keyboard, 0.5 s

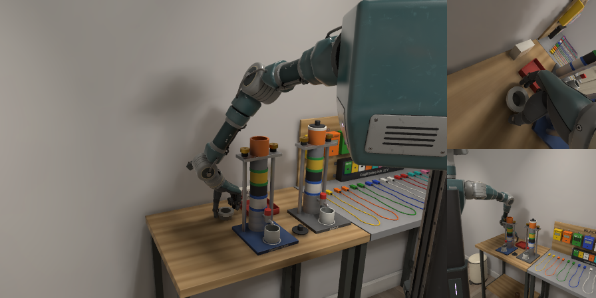R 5 564 1110, 0 100 0, 75 0 67, 78, tips 15 0 125, 23 93 126, 6 93 126, -10 40 66, -21 39 60. Base. Camera 595, 0 29 96, 100 1 0

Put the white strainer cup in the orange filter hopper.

> f1 x8 thumb 0 5 0 index 0 -4 0 middle 0 -5 0
